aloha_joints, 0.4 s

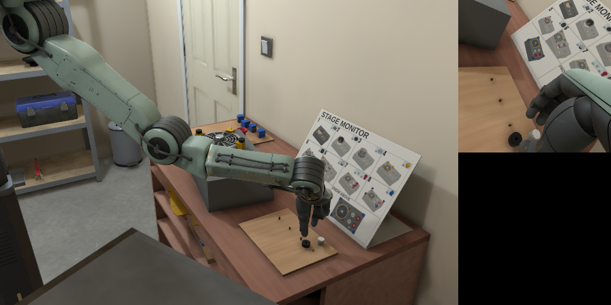R joints 51 45 44 37 -84 -84, 591 -433 83, 1 0 -100, 87 50 0, 34, tips 19 29 149, 31 83 150, 8 83 150, -13 48 79. Torso joints 750. Base. Camera -69 -1046 747, 49 75 -45, 83 -56 -2
[0.890, 0.792, 0.762, 0.643, -1.458, -1.459, 0.30, 0.019, 0.029, 0.149, 0.031, 0.083, 0.150, 0.008, 0.083, 0.150, -0.013, 0.048, 0.079, 0.750, 0.000, 0.000, 0.000]

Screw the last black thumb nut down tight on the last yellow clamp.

[0.890, 0.786, 0.806, 0.640, -1.487, -1.437, 0.30, 0.019, 0.029, 0.149, 0.031, 0.083, 0.150, 0.008, 0.083, 0.150, -0.013, 0.048, 0.079, 0.711, 0.000, 0.000, 0.000]
